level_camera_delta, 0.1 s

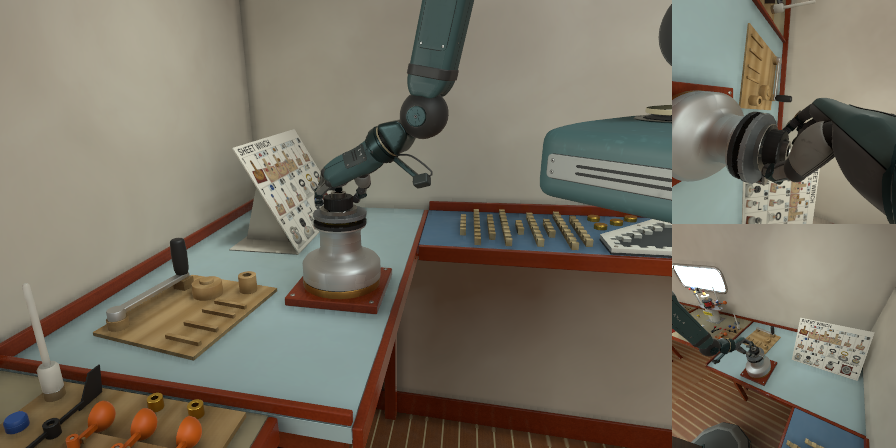R -4 215 844, -16 72 68, -97 0 -23, 36, tips 15 11 124, 15 83 126, 6 43 74. Base. Camera 408, -1 30 95, 100 4 0

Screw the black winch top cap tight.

R501500500500500500496t500502500i500494500m500501500 B500500500
